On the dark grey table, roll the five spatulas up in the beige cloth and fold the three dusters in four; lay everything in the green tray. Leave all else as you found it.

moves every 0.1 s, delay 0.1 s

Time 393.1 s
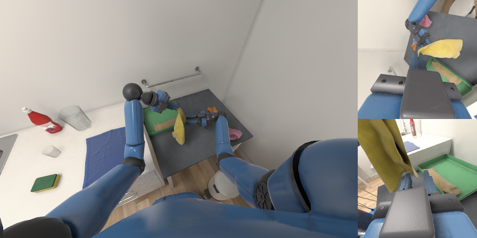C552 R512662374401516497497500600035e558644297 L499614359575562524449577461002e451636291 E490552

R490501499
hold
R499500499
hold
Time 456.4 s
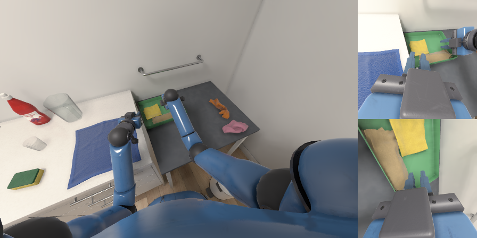C552 R479651402476581553467442574018e525635305 L443627360497547588600500504016e446654249 E490552

R524490507
R519491506
R513494504
R507497502
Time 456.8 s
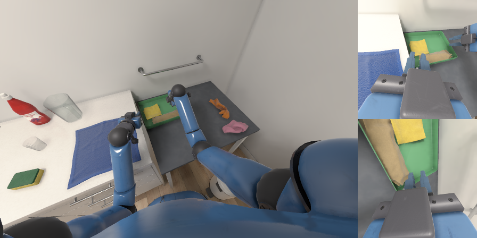C552 R488647405477582553467442575018e529634308 L443627360497547588600500504016e446654249 E490552

hold
hold
hold
R500498500 L500498500
R500492500e500492501 L500492500e500493499
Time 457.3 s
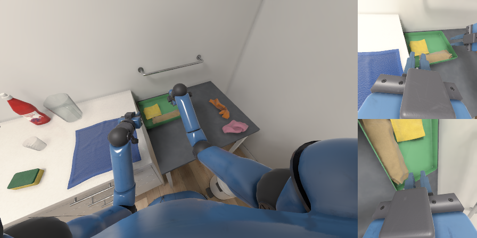C552 R489646405477582553467443575018e530634308 L443627360497547588600500504016e446654249 E490552

R500485500e500484500 L500485500e500485498
R500479499e500479501 L501479499e500480499
R500475499e499478502 L501475499e500479503
R500474500e499478502 L500474500e500479503
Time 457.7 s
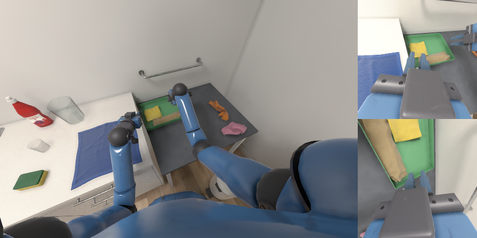C552 R489645405477582552467443575018e530635308 L443626360497547588600500504016e446655250 E490552

R500477500e500478501 L500477500e500479501
R500479500e500479501 L500479500e500479500
R500480499e500479500 L500480500e500480499
R500480499e500479500 L500480499e500480499
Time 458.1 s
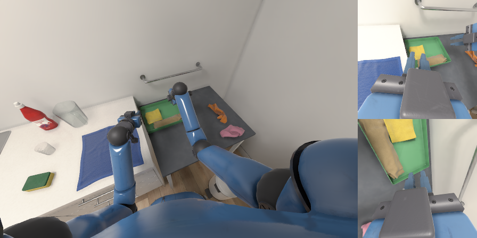C552 R489644405477582553467443575018e530634309 L443625360497547588600500504016e446654251 E490552

R500479500e500479501 L500479499e500480499
R500480500e500479500 L500480500e500480499
R501485500e501481498 L500485500e500480495
R500493500e501488498 L500493500e500488494
